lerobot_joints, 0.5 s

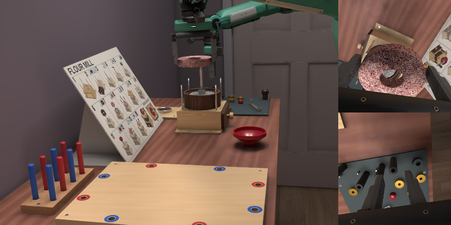R joints 93 61 -103 100 -91 79 -140, 582 -375 925, 0 0 -100, -1 -100 0, 34. L joints 106 28 -100 100 -76 78 -6, 572 51 1055, 2 -12 -99, 97 23 -1, 106. Torso joints 639. Base. Camera 317 1379 1253, 24 -93 -26, -97 -24 -6
{"right_j1.pos": 92.7, "right_j2.pos": 60.6, "right_j3.pos": -102.9, "right_j4.pos": 99.9, "right_j5.pos": -90.6, "right_j6.pos": 79.4, "right_j7.pos": -140.1, "right_grip.pos": 31, "left_j1.pos": 105.5, "left_j2.pos": 27.7, "left_j3.pos": -100.2, "left_j4.pos": 99.9, "left_j5.pos": -75.9, "left_j6.pos": 77.9, "left_j7.pos": -6.3, "left_grip.pos": 96, "t1.pos": 638.8, "forward.pos": 0.0, "left.pos": 0.0, "turn_left.pos": 0.0}

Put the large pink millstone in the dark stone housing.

{"right_j1.pos": 92.7, "right_j2.pos": 60.6, "right_j3.pos": -102.9, "right_j4.pos": 100.0, "right_j5.pos": -90.6, "right_j6.pos": 79.4, "right_j7.pos": -140.0, "right_grip.pos": 31, "left_j1.pos": 103.6, "left_j2.pos": 15.8, "left_j3.pos": -97.8, "left_j4.pos": 92.0, "left_j5.pos": -75.7, "left_j6.pos": 78.3, "left_j7.pos": -10.1, "left_grip.pos": 87, "t1.pos": 638.9, "forward.pos": 0.1, "left.pos": 0.0, "turn_left.pos": 0.0}
